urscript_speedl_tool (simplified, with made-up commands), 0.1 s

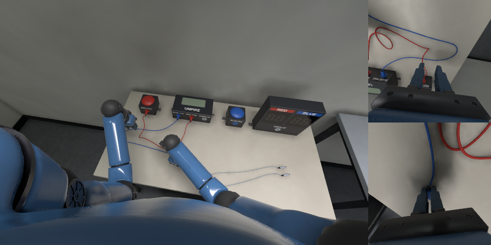R -18 855 268, 16 98 -7, 42 0 91, 12. L -271 726 417, 4 98 21, -98 0 18, 28. Base. Camera 869, 0 85 52, 100 0 0

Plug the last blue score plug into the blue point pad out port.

right: speedl(in_tool([-0.014, 0.005, -0.036, -0.01, 0.00, -0.09]), a=5)
right: rq_move(255)
left: speedl(in_tool([0.000, 0.000, 0.000, 0.00, 0.00, 0.00]), a=5)
left: rq_move(178)
set_base([0.000, 0.000, 0.00])
